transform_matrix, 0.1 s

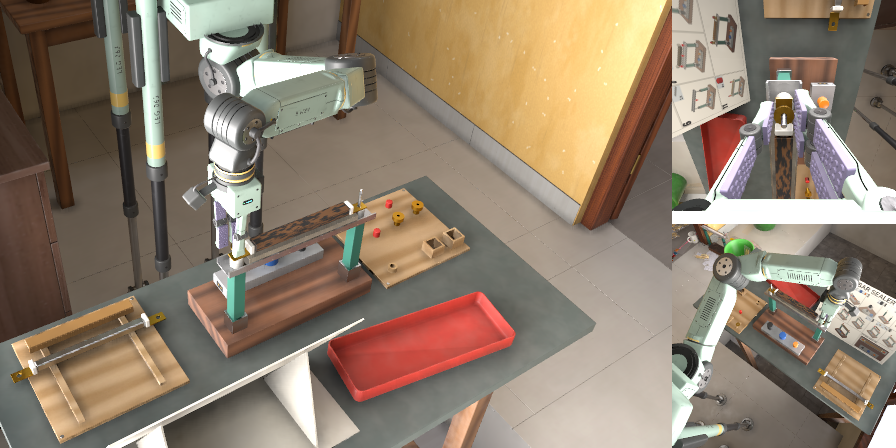R 692 -242 258, 0 0 -100, -100 -3 0, 21. Base. Camera 1525 -690 1166, -58 46 -67, 55 83 10
matrix: 0.031 -1.000 0.001 0.692 -1.000 -0.031 0.001 -0.242 -0.001 -0.001 -1.000 0.258; gripper: 0.021
base: 0.000 0.000 0.000

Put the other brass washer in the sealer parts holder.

matrix: 0.031 -1.000 0.001 0.692 -1.000 -0.031 0.002 -0.242 -0.002 -0.001 -1.000 0.279; gripper: 0.016
